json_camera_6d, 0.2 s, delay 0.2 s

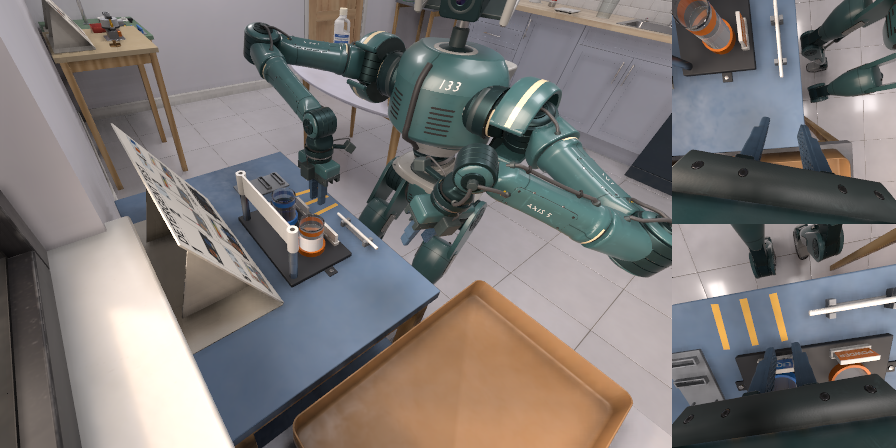R -49 -72 882, -6 74 67, 65 54 -53, 22. L 166 27 683, -24 54 81, 93 -11 35, 40. Base. Camera 599, 7 -74 -67
{"right": {"position": [-0.049, -0.072, 0.882], "rotation": [0.755, -0.405, 0.516, 0.653, 0.540, -0.531], "gripper": 0.022}, "left": {"position": [0.166, 0.027, 0.683], "rotation": [-0.276, -0.834, 0.478, 0.931, -0.107, 0.350], "gripper": 0.040}, "base": [0.000, 0.000, 0.000]}

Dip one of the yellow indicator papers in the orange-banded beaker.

{"right": {"position": [-0.049, -0.072, 0.882], "rotation": [0.755, -0.404, 0.516, 0.653, 0.539, -0.533], "gripper": 0.022}, "left": {"position": [0.193, 0.031, 0.641], "rotation": [-0.145, -0.689, 0.710, 0.986, -0.044, 0.159], "gripper": 0.040}, "base": [0.000, 0.000, 0.000]}
